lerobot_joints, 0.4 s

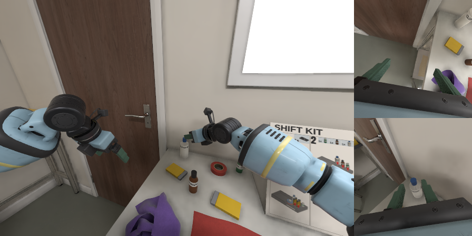R joints 123 3 -80 59 78 -38 7, 728 131 153, 55 67 -49, 77 -63 0, 42. L joints 105 71 -44 122 80 -100 45, 493 370 150, 42 1 -91, 1 -100 0, 110. Torso joints 302. Base. Head 19 20. Camera 234 31 424, 89 31 -34, 33 -95 0
{"right_j1.pos": 122.8, "right_j2.pos": 3.4, "right_j3.pos": -80.1, "right_j4.pos": 59.1, "right_j5.pos": 77.6, "right_j6.pos": -37.8, "right_j7.pos": 7.4, "right_grip.pos": 38, "left_j1.pos": 104.8, "left_j2.pos": 70.9, "left_j3.pos": -44.0, "left_j4.pos": 121.6, "left_j5.pos": 80.3, "left_j6.pos": -100.1, "left_j7.pos": 44.8, "left_grip.pos": 100, "t1.pos": 302.2, "forward.pos": 0.0, "left.pos": 0.0, "turn_left.pos": 0.0, "pan.pos": 19.1, "tilt.pos": 20.1}

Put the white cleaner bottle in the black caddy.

{"right_j1.pos": 123.0, "right_j2.pos": 1.7, "right_j3.pos": -81.5, "right_j4.pos": 56.1, "right_j5.pos": 79.8, "right_j6.pos": -36.3, "right_j7.pos": 5.6, "right_grip.pos": 38, "left_j1.pos": 105.0, "left_j2.pos": 70.8, "left_j3.pos": -43.9, "left_j4.pos": 121.6, "left_j5.pos": 80.4, "left_j6.pos": -100.4, "left_j7.pos": 44.9, "left_grip.pos": 100, "t1.pos": 300.9, "forward.pos": -0.2, "left.pos": 0.0, "turn_left.pos": 0.0, "pan.pos": 19.1, "tilt.pos": 20.1}
